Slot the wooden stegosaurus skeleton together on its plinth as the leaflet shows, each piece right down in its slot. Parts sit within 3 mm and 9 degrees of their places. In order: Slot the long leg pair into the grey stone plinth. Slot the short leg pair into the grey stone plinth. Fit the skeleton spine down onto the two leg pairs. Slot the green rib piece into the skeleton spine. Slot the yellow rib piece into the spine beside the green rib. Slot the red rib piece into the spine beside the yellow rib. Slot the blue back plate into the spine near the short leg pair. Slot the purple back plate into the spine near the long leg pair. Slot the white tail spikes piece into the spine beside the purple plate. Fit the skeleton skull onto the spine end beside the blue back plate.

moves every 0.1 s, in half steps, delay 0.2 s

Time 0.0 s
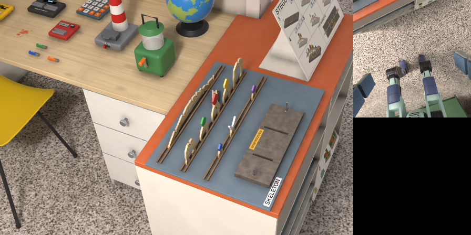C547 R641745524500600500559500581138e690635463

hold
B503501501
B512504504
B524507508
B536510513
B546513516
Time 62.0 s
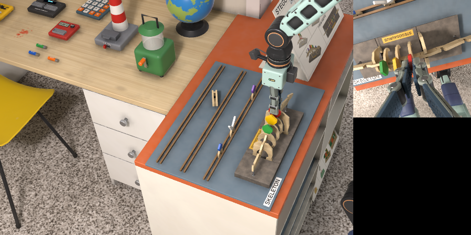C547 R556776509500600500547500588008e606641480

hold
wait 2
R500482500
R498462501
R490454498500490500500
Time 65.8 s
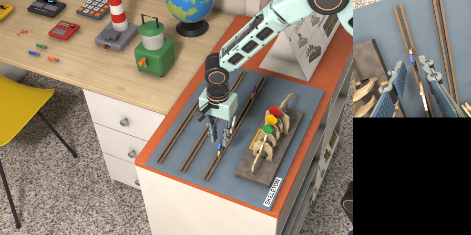C547 R513796498500600500412500548026e576666493

R500522500
hold
hold
R501500502500500500474
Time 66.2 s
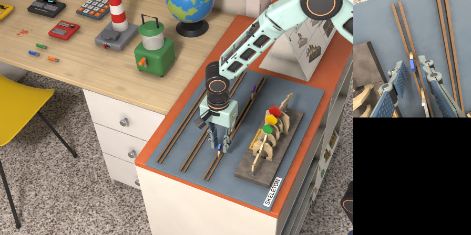C547 R513801498500600500412500548026e574669493

hold
R500500500
hold
hold
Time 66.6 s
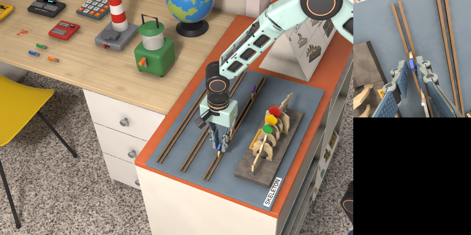C547 R513801498500600500412500548005e574669493

hold
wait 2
R500482500
R504466498500504500500
R511460495500516500500
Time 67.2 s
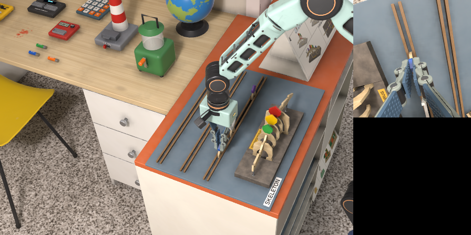C547 R513801498500600500412500548005e575668493

R517464489500528500500
R521472488500534500500
R523478487499536498500
R523482487499534498500
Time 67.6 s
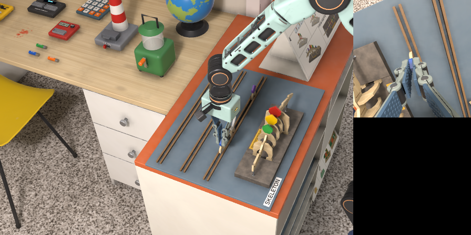C547 R516793497500600500420500560005e580661490

R523482487500534500500
R523482487500536500500
R523482487499536498500
R522484490499536498500
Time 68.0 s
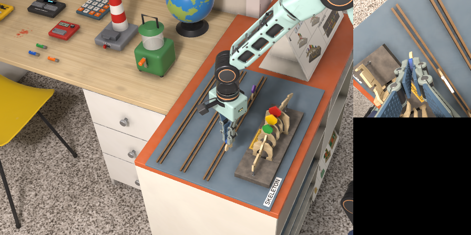C547 R521788494499600500439500580005e583656485

R523484489500536500500
R523482487500534500500
R523482487500536500500
R523482487499536498500
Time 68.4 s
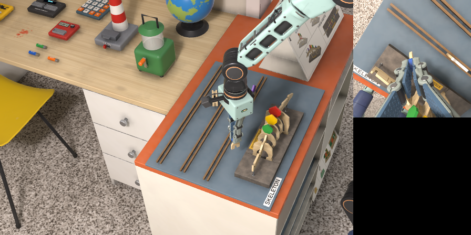C547 R526785491500600500463500593005e587652481

R523482487499534498500
R523484487500536500500
R523484489500536500500
R521482488500536500500
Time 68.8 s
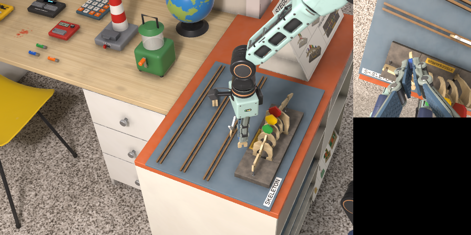C547 R531781488500600500490500600005e592648476

R523482487499536498500
R523486487499534498500
R523494487500534500500
R523498487502536499500
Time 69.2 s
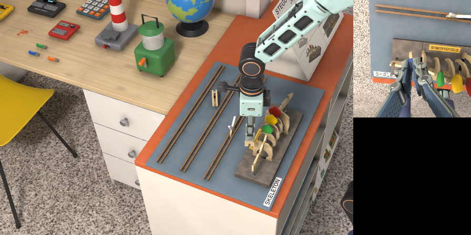C547 R536777485500600500521500598005e597644473

R521502488502534499500
R516510492500526500500
R511518495500516500500
R505514497
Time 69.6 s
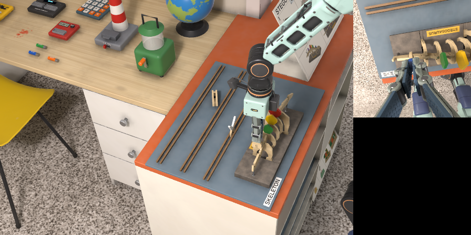C547 R541777483500600501542500591005e599643470

R502504499500502500500
hold
hold
R498508501497500499500
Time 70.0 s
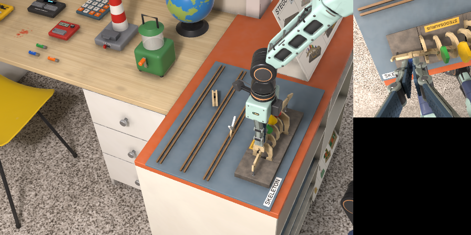C547 R542779482500600501547500588005e598643470

R498516501
R498518501
R500516500
R502520499e485508496
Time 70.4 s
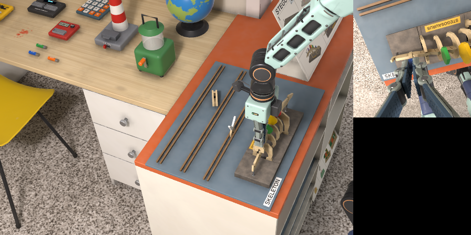C547 R541781483500600499547501588005e596644471

R502524499e483510497
R500524500e483510502
R500522500e486510503
R500514500e492506502
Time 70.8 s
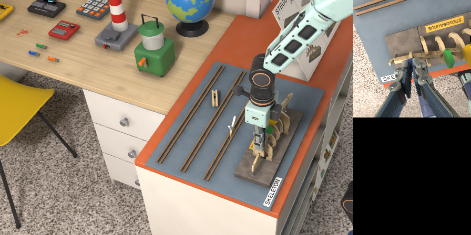C547 R541786482500600499547500588005e592646470

Re498502501
hold
hold
R500502500500500500510
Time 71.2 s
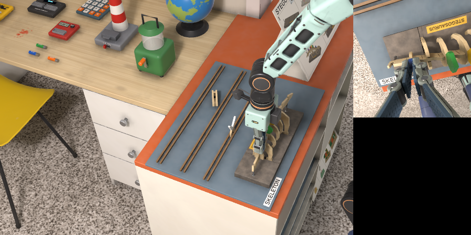C547 R541788482500600499547501588005e591647471

hold
R500500500
hold
hold
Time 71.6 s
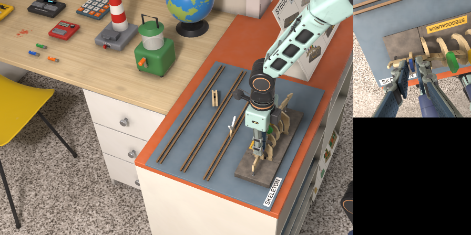C547 R541788482500600499547501588016e591647471

hold
R500482500
R500460504
R500438518500510500500
R501426535500520500500
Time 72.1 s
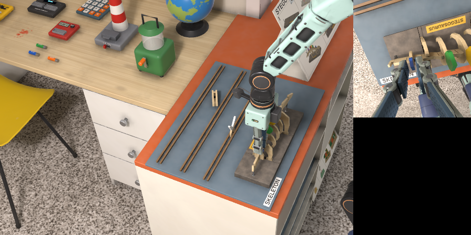C547 R541784483500600499547501588016e594645470

R504440549500528500500
R506460562499536498510
R505478564499538498500
R502484564500536500500
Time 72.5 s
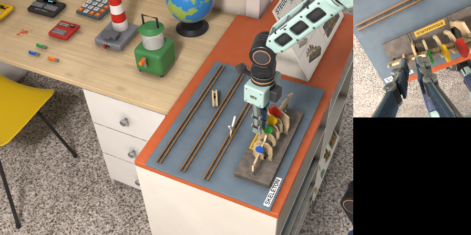C547 R542771493500600499564501576017e602641471

R504492563502536499500
R505502564502536499500
R504510563500536500500
R504514563500536500500
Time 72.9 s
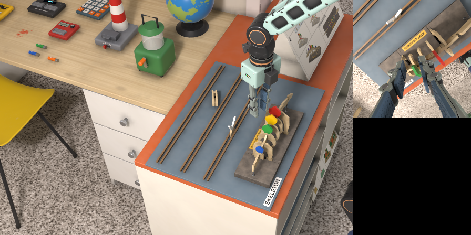C547 R543769507500600499583501556026e601642475

R505520564502536499500
R504526563502536499500
R505528564503538501500
R504528563501536502500
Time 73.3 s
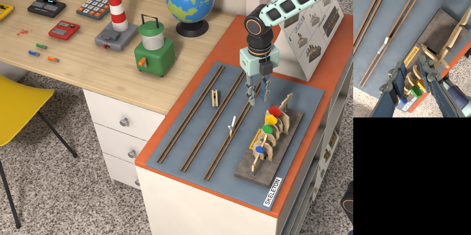C547 R544773521500600499595500530026e595646480

R504528563500536500500
R505528564502536499500
R504528563503536501500
R506528562501536502500
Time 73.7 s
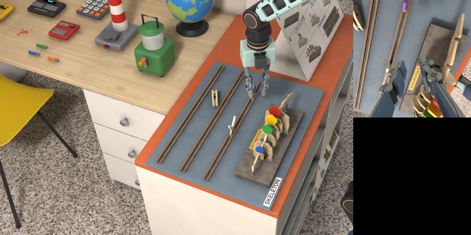C547 R544780536501600499600499502026e589653487

R506530562500536500500
R504530563502536499500
R504528563503536501500
R504526558501534502500
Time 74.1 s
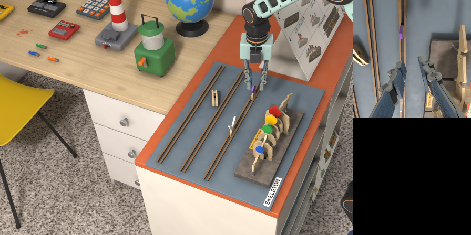C547 R545786549501600499597499474026e583660495

R504520545501526502500
R501514530503516501500
R500506513502508499500
hold
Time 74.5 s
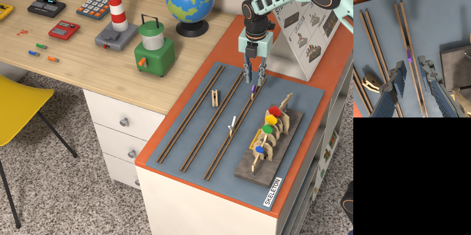C547 R546791560500600500589500455026e580667500

hold
hold
hold
hold
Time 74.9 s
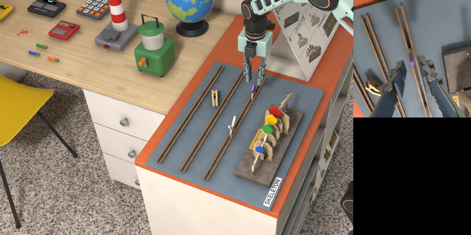C547 R545791560500600500589500454026e580667500

R500510500
R500520500501502502500
R498532501
R498540501
R498536501
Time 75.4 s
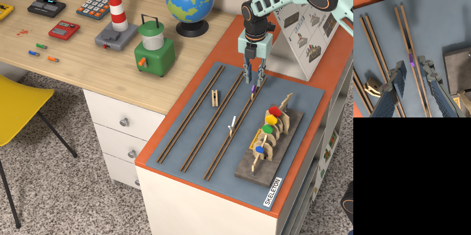C547 R545794560500600500589500453026e579669502

R501524502
R502512499
hold
hold
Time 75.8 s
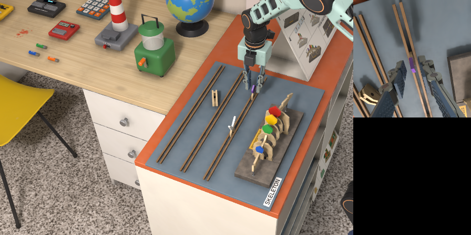C547 R545801560500600500589500453026e577672503

R500500500500500500474
hold
hold
hold
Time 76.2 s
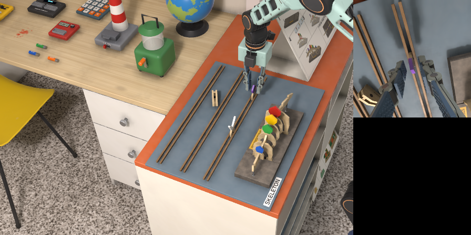C547 R545801560500600500589500453017e577672503

hold
hold
hold
hold
